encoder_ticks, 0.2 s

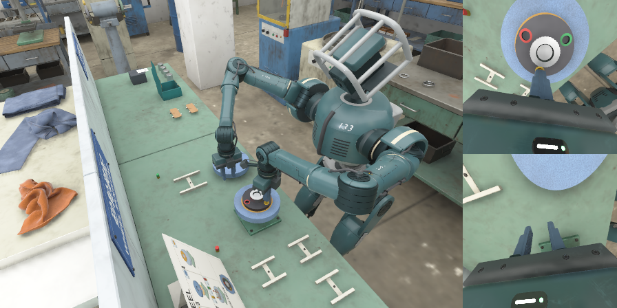R joints 120 38 -133 107 -72 62 150, 443 -197 98, 1 0 -100, -100 6 -1, 32. L joints 107 18 -104 105 -77 77 18, 392 14 140, 1 0 -100, -91 -41 -1, 0. Torso joints 370. Base. Camera 771 587 912, -31 -71 -63, -89 45 -6
3416,2480,531,3268,1224,2751,3749,32,3262,2250,863,3243,1170,2928,2256,0,370,0,0,2048

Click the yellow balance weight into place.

3413,2479,531,3263,1226,2752,3745,32,3245,2246,850,3239,1155,2916,2256,0,370,0,0,2048
